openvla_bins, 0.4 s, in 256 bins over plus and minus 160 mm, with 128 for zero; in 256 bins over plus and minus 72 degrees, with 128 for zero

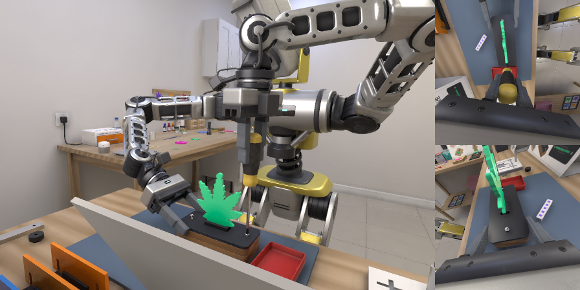R -51 170 563, 73 59 -35, -51 14 -85, 76. L 63 19 469, -2 98 19, 77 -10 63, 29. Base. Camera 314, 3 -98 -18

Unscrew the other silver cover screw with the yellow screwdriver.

128 128 128 128 128 128 152 128 124 127 126 182 138 44 128 128 128
